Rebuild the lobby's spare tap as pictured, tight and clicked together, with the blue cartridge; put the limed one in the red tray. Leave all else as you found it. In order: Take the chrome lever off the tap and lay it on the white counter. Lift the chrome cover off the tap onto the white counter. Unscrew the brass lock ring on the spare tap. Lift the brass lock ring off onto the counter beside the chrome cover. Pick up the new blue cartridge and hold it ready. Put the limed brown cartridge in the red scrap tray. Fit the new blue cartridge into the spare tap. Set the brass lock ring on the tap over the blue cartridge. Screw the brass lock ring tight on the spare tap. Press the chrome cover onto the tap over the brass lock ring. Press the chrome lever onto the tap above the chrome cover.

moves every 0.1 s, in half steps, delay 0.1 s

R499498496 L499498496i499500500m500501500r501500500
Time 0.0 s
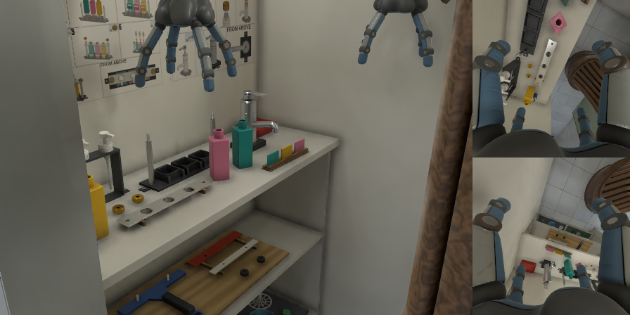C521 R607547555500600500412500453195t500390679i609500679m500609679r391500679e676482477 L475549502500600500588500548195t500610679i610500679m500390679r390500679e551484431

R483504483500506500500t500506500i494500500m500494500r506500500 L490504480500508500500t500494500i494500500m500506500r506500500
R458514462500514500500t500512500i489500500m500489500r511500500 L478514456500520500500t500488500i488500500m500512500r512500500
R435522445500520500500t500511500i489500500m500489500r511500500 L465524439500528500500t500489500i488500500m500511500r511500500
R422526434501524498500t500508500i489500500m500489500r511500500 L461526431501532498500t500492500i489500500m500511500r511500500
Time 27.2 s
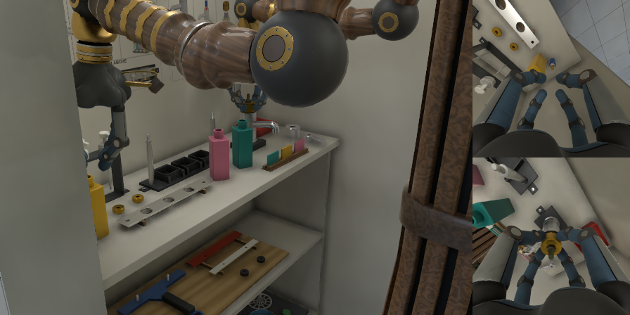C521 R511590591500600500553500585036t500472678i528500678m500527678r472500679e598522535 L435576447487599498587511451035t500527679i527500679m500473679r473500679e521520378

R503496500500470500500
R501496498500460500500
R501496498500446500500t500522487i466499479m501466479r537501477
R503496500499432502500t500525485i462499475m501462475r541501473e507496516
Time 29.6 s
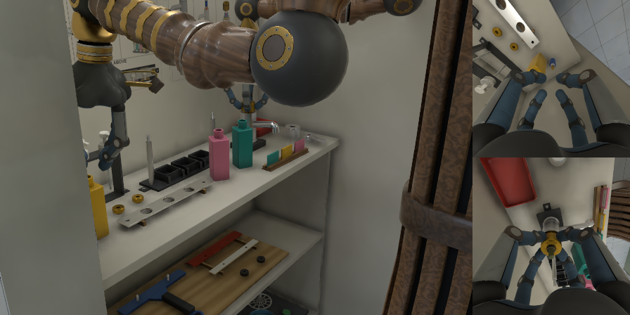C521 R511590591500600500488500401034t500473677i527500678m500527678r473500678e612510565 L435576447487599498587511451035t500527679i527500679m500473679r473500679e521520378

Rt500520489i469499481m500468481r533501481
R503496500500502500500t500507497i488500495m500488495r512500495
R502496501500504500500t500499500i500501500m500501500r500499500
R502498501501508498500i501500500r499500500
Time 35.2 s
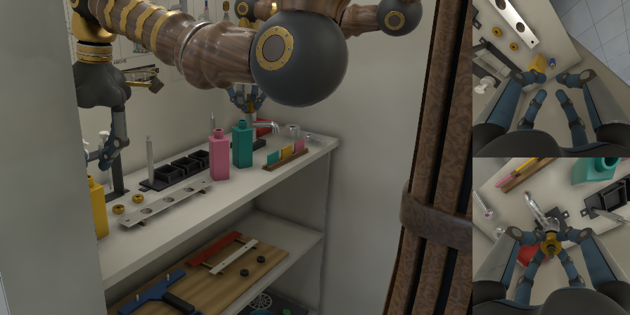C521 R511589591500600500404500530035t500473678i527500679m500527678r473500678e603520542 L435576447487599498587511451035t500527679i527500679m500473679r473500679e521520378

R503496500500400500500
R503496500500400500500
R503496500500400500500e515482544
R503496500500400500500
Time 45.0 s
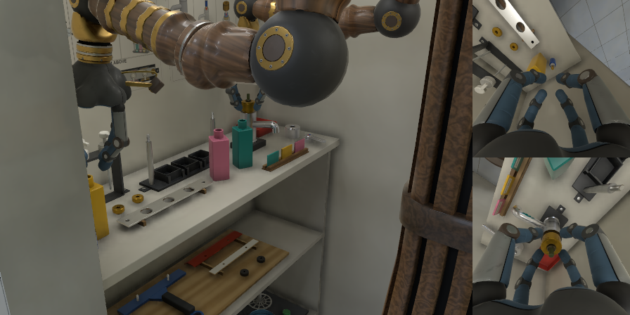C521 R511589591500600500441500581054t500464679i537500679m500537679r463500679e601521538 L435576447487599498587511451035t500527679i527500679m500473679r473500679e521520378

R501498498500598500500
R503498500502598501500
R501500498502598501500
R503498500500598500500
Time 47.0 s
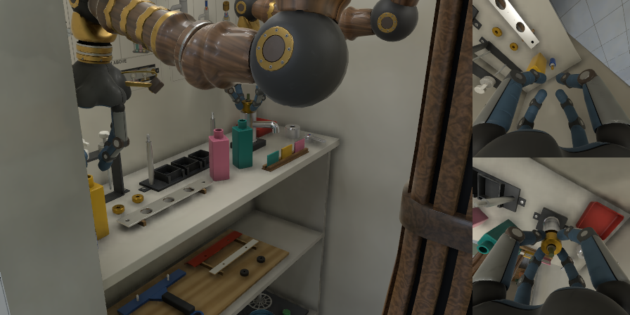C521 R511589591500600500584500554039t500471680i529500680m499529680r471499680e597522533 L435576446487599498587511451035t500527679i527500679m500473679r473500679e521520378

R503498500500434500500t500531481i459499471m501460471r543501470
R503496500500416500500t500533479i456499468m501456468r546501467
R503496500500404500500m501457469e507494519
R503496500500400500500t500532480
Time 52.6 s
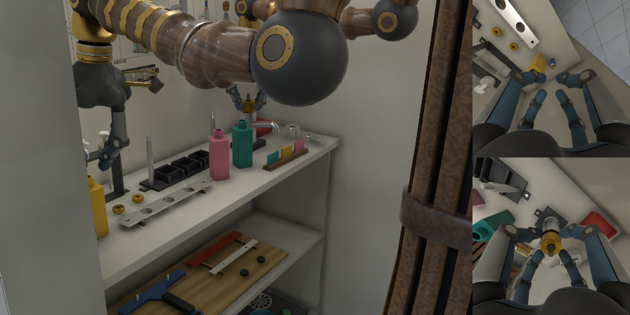C521 R511589591500600499573500569054t500463679i536500679m500537679r463500679e597522533 L435576446487599498587511451035t500527679i527500679m500473679r473500679e521520378

hold
R503500500500496500500t500505500i495500500m500495500r504500500
R503500500500494500500
R503498500500494500500t500505500i495500500m500494500r504500500
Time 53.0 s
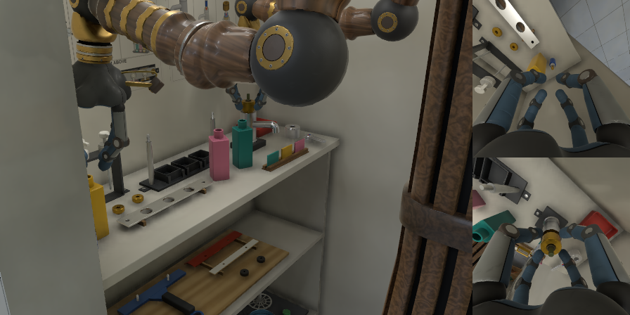C521 R511589591500600499573500569052t500464679i535500679m500536679r464500679e597522533 L435576447487599498587511451035t500527679i527500679m500473679r473500679e521520378

R501498498500494500500t500505500i495500500m500494500r505500500
R501498498500494500500t500505500i495500500m500494500
R503500500500492500500t500505500i494500500m500494500r505500500
R503500500500482500500t500499499i499500499m500499499r505500500
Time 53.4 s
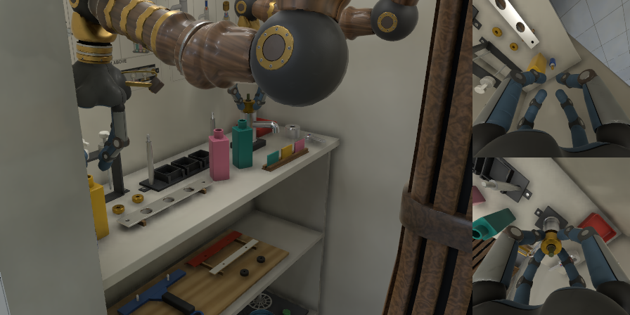C521 R511589591500600500570500572039t500471679i530500679m500530680r469500679e597522533 L435576446487599498587511451035t500527679i527500679m500473679r473500679e521520378

R503500500500470500500t500502499i497500499m500497499r501500500
R503500500500450500500t500515493i480500490m501479490r517500491e505498512
R503498500500432500500t500524487i466499480m501466480r530500481
R503498500500418500500t500526485i463499476m501462476r535500478
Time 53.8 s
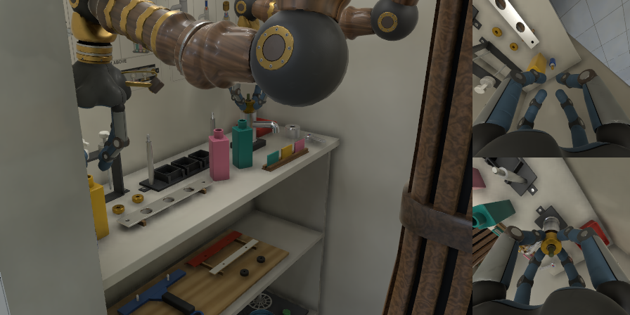C521 R511589591500600500556500583038t500471679i529501679m499529680r471500679e598522534 L435576446487599498587511451035t500527679i527500679m500473679r473500679e521520378

R503498500500408500500t500530482i458499471m501457471r539500474
R503496500500402500500t500533479i455499467m501454466r543501469e507496519
R503496500500402500500
R503496500500402500500
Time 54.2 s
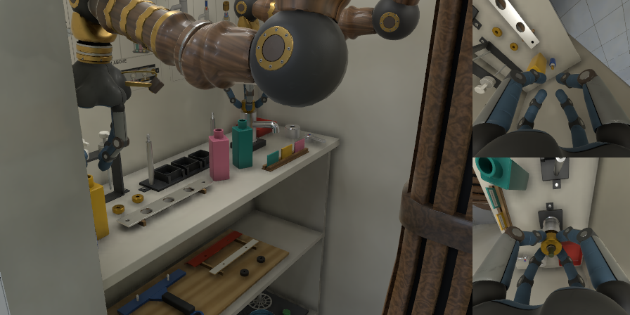C521 R511589591500600500485500599034t500473678i527501678m499527679r473500678e600521536 L435576447487599498587511451035t500527679i527500679m500473679r473500679e521520378

R503496500500402500500
R503496500500400500500e509492526
R503496500500398500500
R503496500500398500500
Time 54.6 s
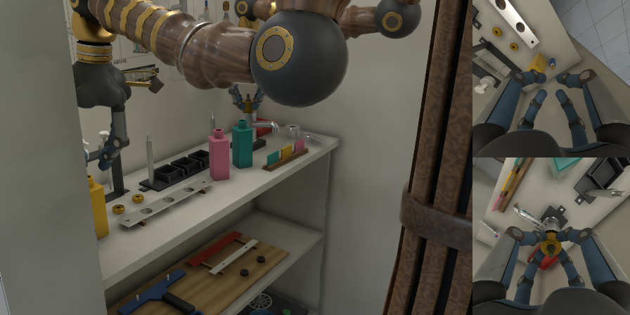C521 R511589591500600500428500570034t500473678i527501678m499527679r473500678e602521539 L435576446487599498587511451035t500527679i527500679m500473679r473500679e521520378

R503496500500398500500
R503496500500396500500e513488537
R503494500500396500500
R503494500500398500500
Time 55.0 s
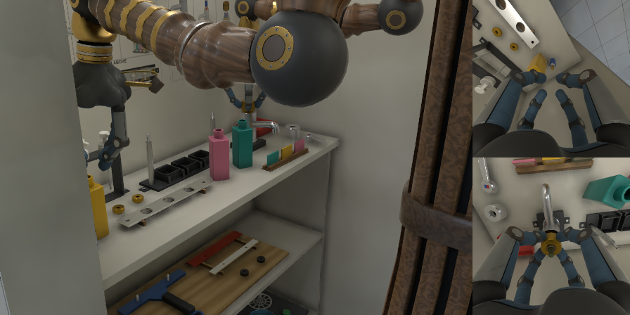C521 R511589591500600500401500489034t500473678i527501678m499527679r473500678e605519545 L435576447487599498587511451035t500527679i527500679m500473679r473500679e521520378

R503492500500398500500t500532480i455497468m502454467
R503492500500396500500e516476553
R503490500500396500500e518472560
R503494500500398500500e515470560
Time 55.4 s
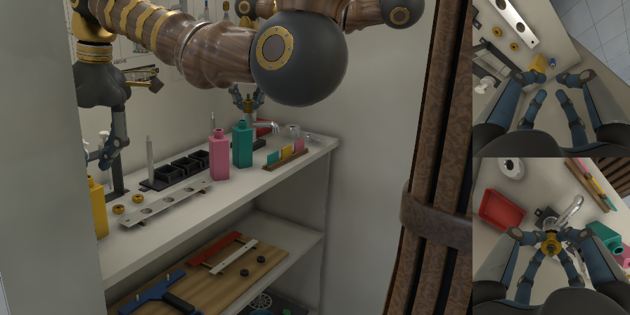C521 R511588591500600500437500422034t500473678i527500678m500527679r473500678e608516553 L435576447487599498587511451035t500527679i527500679m500473679r473500679e521520378

R501496498500398500500
R503496500500428500500
R503498500499470502500
hold
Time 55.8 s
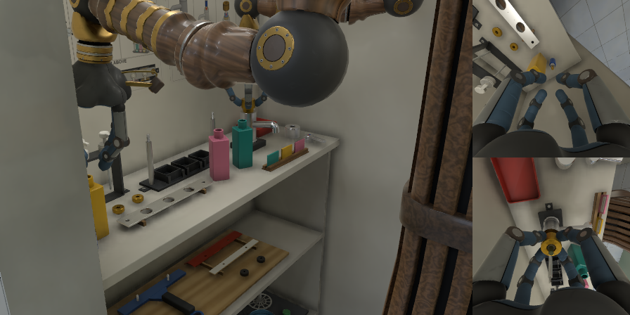C521 R511587592500600501502501400034t500473678i527500679m500527679r473500678e612510564 L435576447487599498587511451035t500527679i527500679m500473679r473500679e521520378

hold
hold
hold
hold
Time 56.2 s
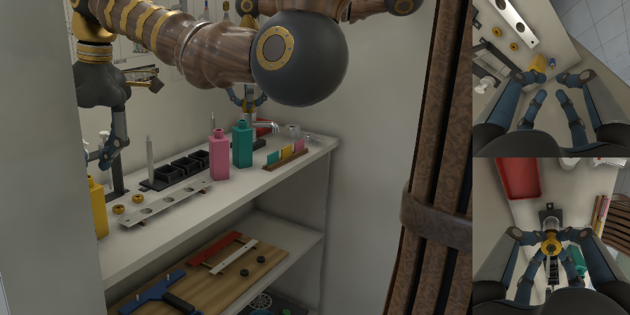C521 R511587591499600500504500400034t500473678i527500679m500527679r473500678e612510565 L435576447487599498587511451035t500527679i527500679m500473679r473500679e521520378

R501498498e487512478
Re481524458
R503498497e479526451
Re479524453
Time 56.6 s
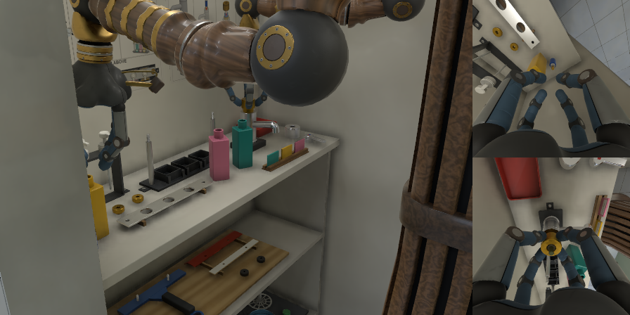C521 R511587591499600500504500400034t500473678i527500679m500527679r473500678e611512560 L435576447487599498587511451035t500527679i527500679m500473679r473500679e521520378

Re477520456
Re477518459
Re472520450
Re475516458
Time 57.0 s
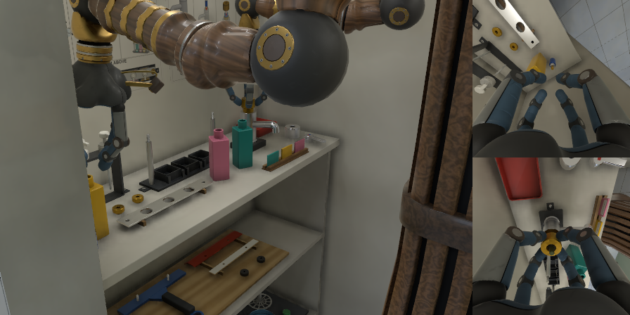C521 R511587591499600499504499400034t500473678i527500679m500527679r473501678e607517550 L435576447487599498587511451035t500527679i527500679m500473679r473500679e521520378

Re479510469
Re479508472
Re480508475
Re481506479
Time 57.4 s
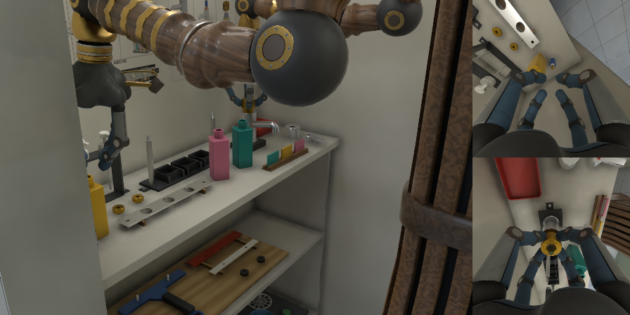C521 R511587591500600500504500400034t500473678i527500679m500527679r473500678e603520542 L435576447487599498587511451035t500527679i527500679m500473679r473500679e521520378

hold
hold
hold
R503474500
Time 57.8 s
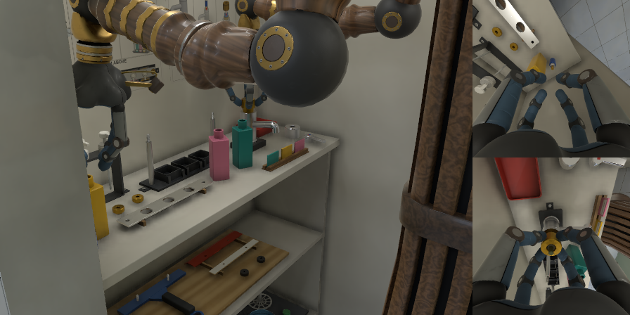C521 R511587591500600500504500400034t500473678i527500679m500527679r473500678e601521538 L435576446487599498587511451035t500527679i527500679m500473679r473500679e521520378

R503448500
R504434501i455498467m502454466r542500470
R510436501
R523458507
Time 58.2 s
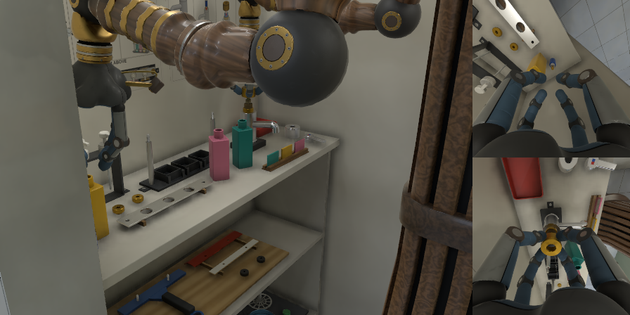C521 R511578591499600500504500400034t500473678i527500679m500527679r473500678e601521539 L435576447487599498587511451035t500527679i527500679m500473679r473500679e521520378

R540488515498498499500
R556526521498496499500
R566554525500496500500
R564570523501496498500
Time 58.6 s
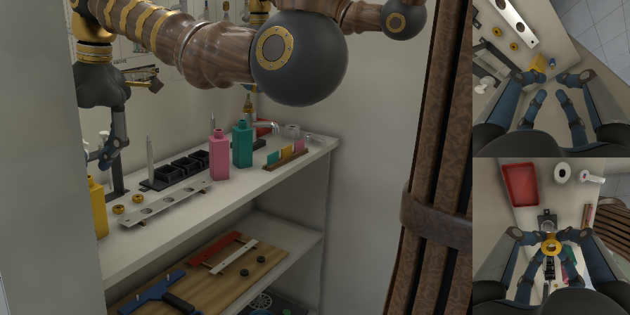C521 R518575594500600500505500400034t500473678i527500679m500527679r473500678e604522536 L435576446487599498587511451035t500527679i527500679m500473679r473500679e521520378

R560578519501494498500
R554584517
R547588516500496500500
R538590514503496500500
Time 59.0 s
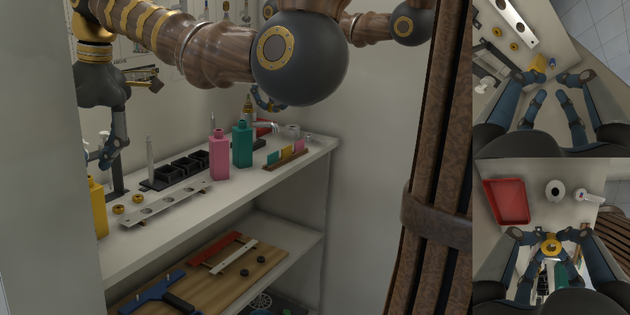C521 R532595600500600499509499400034t500473678i527500679m500527679r473501678e607524528 L435576446487599498587511451035t500527679i527500679m500473679r473500679e521520378

R531590510503496500500
R522582505502496501500
R513570503502496501500
R506548500
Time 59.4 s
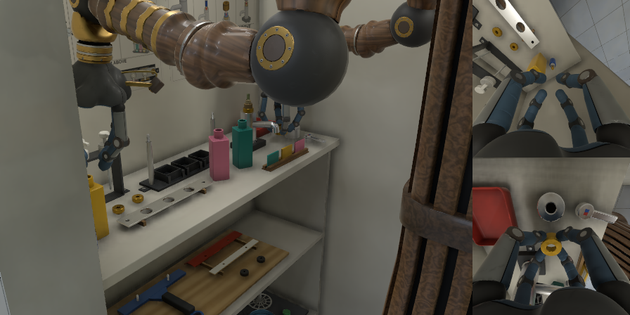C521 R538614602500600500512500401034t500473678i527500679m500527679r473501678e608525526 L435576447487599498587511451035t500527679i527500679m500473679r473500679e521520378

R501526498
R500510500
Rt501530482i457499470m502457469r539500473
Rt501525486i464499477m502463476r532500480
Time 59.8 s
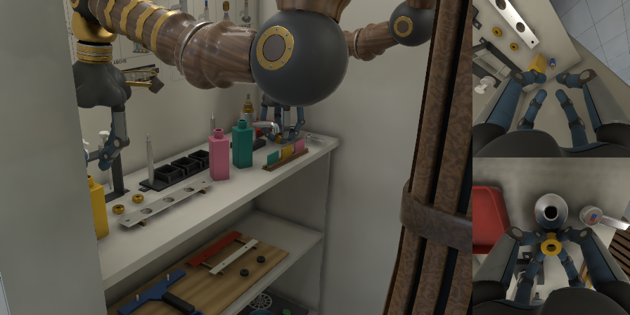C521 R538620602500600500513500401034t500473678i527500678m500527679r473501678e607524528 L435576447487599498587511451035t500527679i527500679m500473679r473500679e521520378

Rt501523487i466499479m502465478r530499481
Rt500518491i474499485m501473485r524500487 L501500498
R503500500t500506497i490500496m501490496r509500496 L495508496502500501500
R501502498t500500499i499500500m500501500r500501500 L489516491505500504500
R501504498t500499500i501500500r499500500 L488520490506500502500
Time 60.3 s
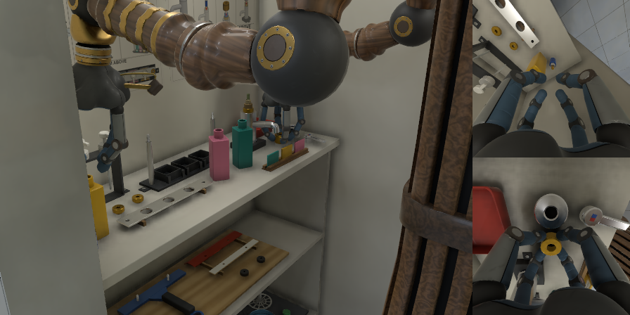C521 R538620602500600500513500401036t500472679i528500679m500528679r472500678e607524527 L434578446486599499587511452035t500527679i527500679m500473679r473500679e521520378

Rt500499500i501500500m500501500r499500500 L488520490506500502500
Rt500498499i502500499m500502499r498500499 L488522492505500504500
R503500500t500495499i506500499m500506499r495500499 L491524492505500504500
R503496500t500492500i508500499m500509499r491500500 L494524495
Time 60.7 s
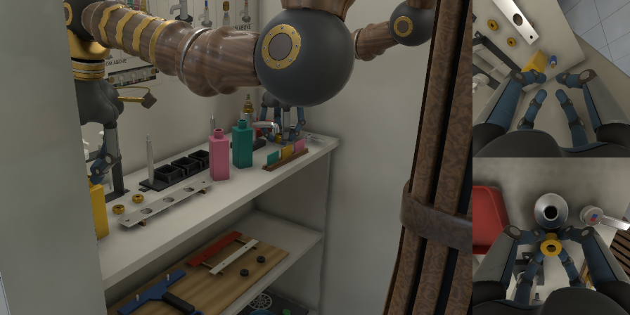C521 R538620602500600500513500401040t500470679i530500679m500530679r470500678e607524528 L431582444484599502587515452035t500527679i527500679m500473679r473500679e522520376

R503490500t500495501i506500500m500506500r494500501 L497524495503500500500
R501472498500502500500 L498526496
R500448497500506500500r500500501 L500526497502500501500e498498496
R495424496500518500500 L501526498
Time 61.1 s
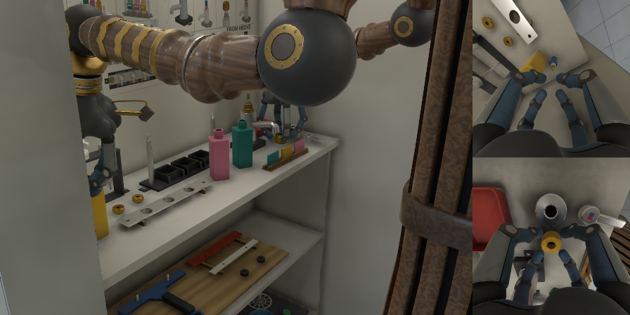C521 R538616602500600501512501401054t500463679i537500678m500537678r463500678e607524527 L429589444484599504587516452035t500527679i527500679m500473679r473500679e523520376

R488408492498530499500 L503526497
R478400489498534499500 L504526498
R471402488498536499500 L503526500
R464406487498536499500 L503528500
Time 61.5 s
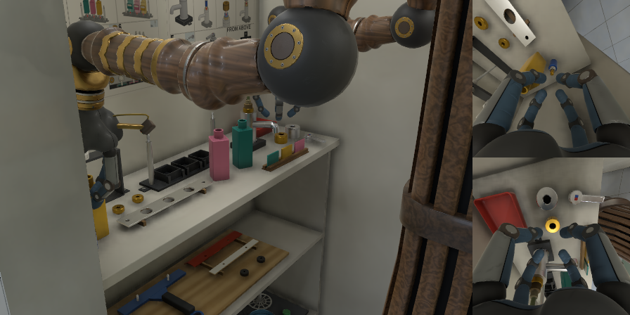C521 R534596600500600501490501400054t500463679i537500678m500537678r463500679e607525524 L429595444484599504586516452035t500527679i527500679m500473679r473500679e523519376

R458408485500534500500 L502526501
R452410480499534502500 L503524500
R446416477497536500500e485486555 L503520500
R443430475498534499500 L503512500
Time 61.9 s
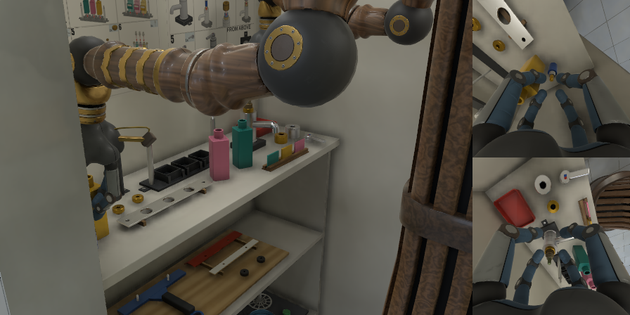C521 R526579597499600501467501405054t500463679i537500678m500537678r463500679e605524529 L429600444484599504586516452035t500527679i527500679m500473679r473500679e523520377

R441450476498528499500 L503502500
R450486478499524502500
R465520486499520502500
R482546490499516502500
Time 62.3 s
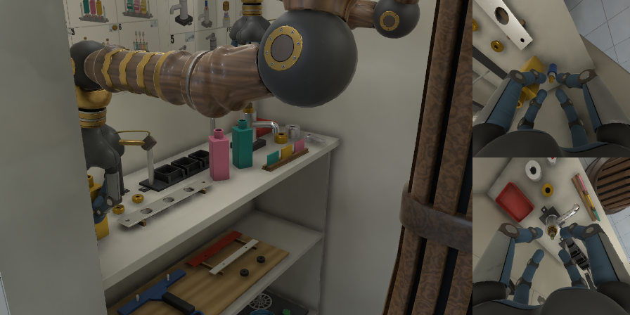C521 R512570592500600501445501416054t500463679i537500678m500537678r463500679e600521538 L429602444484599504586516452035t500527679i527500679m500473679r473500679e523520377

R495552496499512502500
R501534498
R503510500502502501500
hold
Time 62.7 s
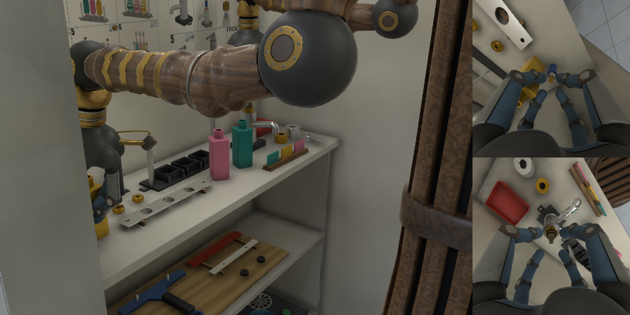C521 R511578591500600500440500420054t500463679i537500678m500537678r463500679e599521538 L429602443484599504586516452035t500527679i527500679m500473679r473500679e523520377

hold
R503514500t500503500i498500501m500498501r503500500 L503512500
R503532500t500505500i496500501m500496501r505500500 L502526501
R503538500t500505500i495500500m500495500r505500500 L503534503e495502506
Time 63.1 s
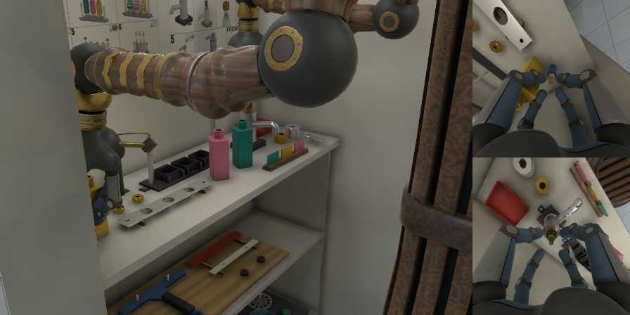C521 R511581591500600500439500420052t500465679i536500679m500536679r465500679e599521537 L429604443484599504586516452035t500527679i527500679m500473679r473500679e523520377

R502534501t500504500i494500500m500494500r505500500 L503534500
R503524500t500506497i490500496m500490496r509500496 L503532497
R501514498t500501500i498500500m500498500r502500500 L503526500
R504508498 L503520500
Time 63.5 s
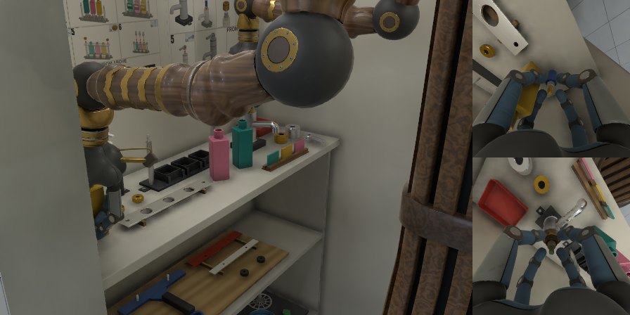C521 R510587591500600500439500420036t500472677i527500677m500527677r473500677e599522536 L429612444484599504586516452035t500527679i527500679m500473679r473500679e522520379

L503514500
R503498500
hold
hold
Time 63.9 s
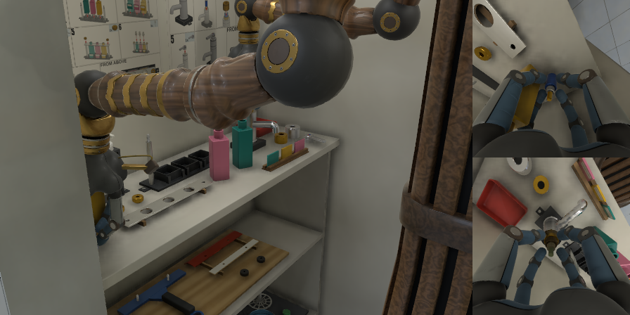C521 R511588591500600500439500420040t500470679i530500679m500530679r471500679e599522536 L429614444484599504586516452035t500527679i527500679m500473679r473500679e523521380

hold
Rt500505500i495500500m500495500r505500500 Lt500494500i495500500m500505500r505500500
hold
Rt500505500i494500500m500494500r506500500 Lt500494500i494500500m500506500r505500500
Rt500505500i494500500m500494500r506500500 Lt500494500i494500500m500506500r506500500
Rt500505500i494500500m500494500r506500500 Lt500494500i494500500m500503500r505500500
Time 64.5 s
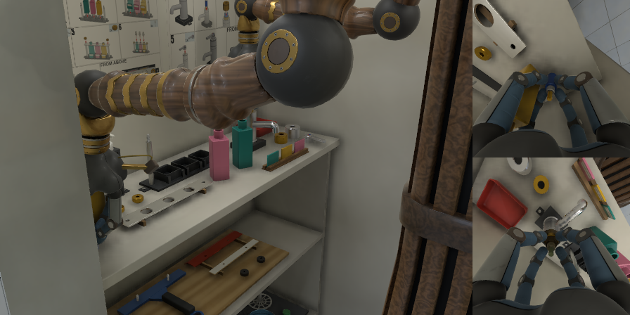C521 R511588591500600501439500420031t500475679i525500679m500525679r475500679e599522536 L429614444484599504586516452025t500521679i523500679m500477679r478500679e523521380

Rt500505500i494500500m500494500r506500500 Lt500498499i497500499m500503499r502500499
Ri499500499m500497499r501500499 Lt500486491i481500488m500521487r519500488
Rt500512493i481500489m500482489r519500489 Lt500475483i465500475m500537474r535500475
Rt500523484i465500475m500465475r535500475 Lt500468476i456500463m500546463r544500464
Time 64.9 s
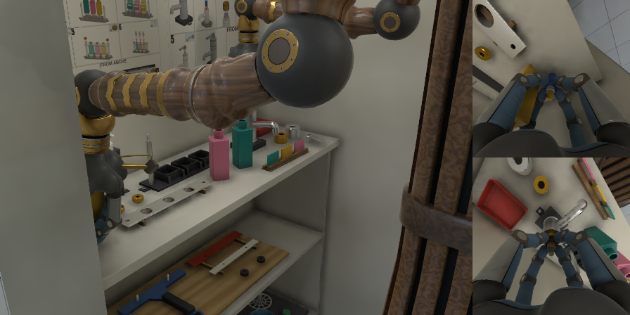C521 R511588591500600501439500420022t500479680i521500680m500521680r479500680e599522536 L429614444484599504586516452021t500519679i520500679m500479679r480500679e523521380

Rt500531477i455500464m500455464r545500464 Li457500464m500545464r543500465
Ri456500465m500457465 Lt500469478i457500465r542500466
Rt500529479 Lr542501466
hold
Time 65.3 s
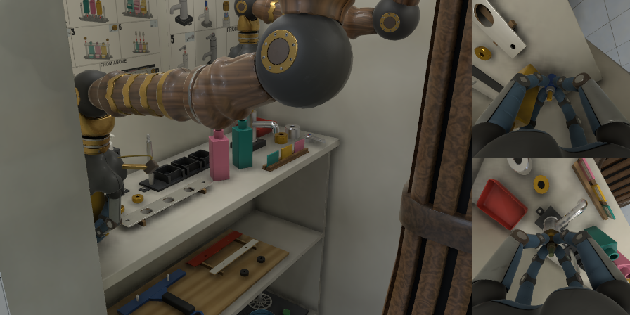C521 R511588591500600501439500420018t500481677i519500678m500519678r481501678e599522536 L429614444484599504586516452018t500517678i519500678m500480678r481499678e523521380

hold
R503476500 L504476498
R503452503500502500500 L507450495
R505444512500510500500 L508432494e501492477
R508452525500520500500 L510422495e500492479
